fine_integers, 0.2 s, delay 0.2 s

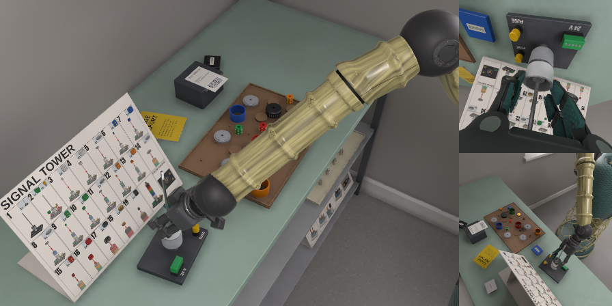R 813 250 132, 61 2 -80, -1 100 2, 49. Base. Camera 307 757 1122, 37 -57 -74, -84 -54 0
81338,24970,13203,-82,24907,248,4877,0,0,0

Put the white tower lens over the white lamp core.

81311,24896,12592,-83,24908,239,3928,2,2,1
